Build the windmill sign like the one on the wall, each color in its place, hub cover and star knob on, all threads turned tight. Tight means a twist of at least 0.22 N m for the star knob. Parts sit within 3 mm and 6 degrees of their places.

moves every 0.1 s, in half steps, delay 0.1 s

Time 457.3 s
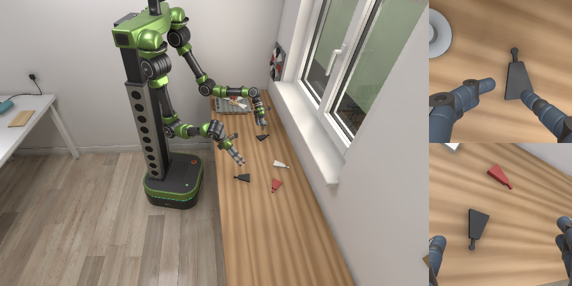C542 R536734474561571465513447416126t500425646i512574647m488574647e442721526 L586752574524597495516491402039t500533646i512486647m488467647e490710627

L462500624539608418500i500506500
L463500621551604423500i500506500
L463500621563600435500t500496500i500502499m500503500
L466500622574594449500i500503499
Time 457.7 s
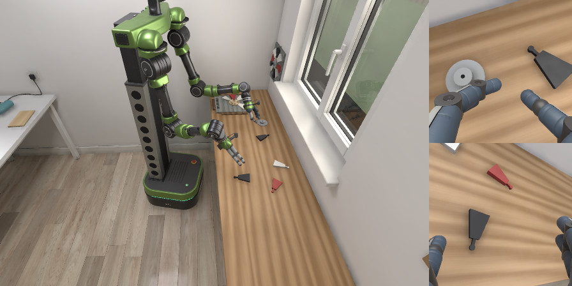C542 R536734474561571465513447416126t500425646i512574647m488574647e442721526 L581751593558580486459514410035t500533646i512493647m488467647e474718638

L466500622581590463500t500495500m500505500
L468500624586588474500t500495500m500505500
L468500624590586479500t500495500m500505500
L469498626593586483500t500495500m500505500
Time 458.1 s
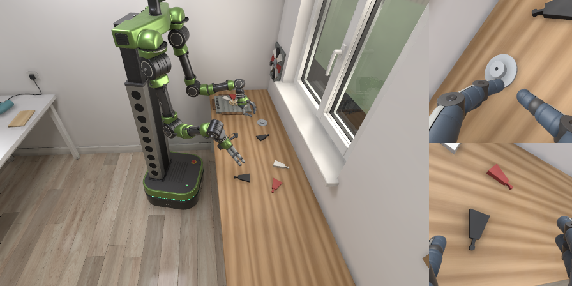C542 R536734474561571465513447416126t500425646i512574647m488574647e442721526 L577751612570570483432556453026t500527646i512496646m488472647e466720642

L469498626594586491500t500495500m500505500
L469498626593588502500t500495500m500505500
L473496624590592519500t500495500m500505500
L474496622587596535500t500495500m500505500
